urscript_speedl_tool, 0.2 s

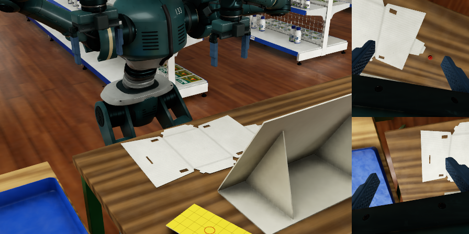R -213 365 1103, 0 100 0, 82 0 57, 110. L 154 436 1260, 0 100 0, 82 0 57, 110. Base. Camera 665, -1 45 89, 100 2 0

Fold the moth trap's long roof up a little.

speedl(in_tool([0.000, 0.000, 0.000, 0.00, 0.00, 0.00]), a=5) # right
rq_move(0) # right
speedl(in_tool([0.000, 0.000, 0.000, 0.00, 0.00, 0.00]), a=5) # left
rq_move(0) # left
set_base([0.041, -0.163, 0.08])
